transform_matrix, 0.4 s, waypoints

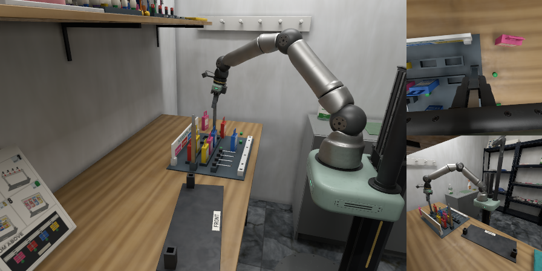R 605 -347 184, 19 0 -98, 0 -100 0, 16. Base. Camera 306 994 573, 24 -89 -38, -96 -26 1
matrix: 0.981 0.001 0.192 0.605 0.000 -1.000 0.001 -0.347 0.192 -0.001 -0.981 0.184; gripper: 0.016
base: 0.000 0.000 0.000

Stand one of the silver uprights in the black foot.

matrix: 0.981 0.001 0.193 0.602 -0.001 -1.000 0.006 -0.337 0.193 -0.006 -0.981 0.224; gripper: 0.000
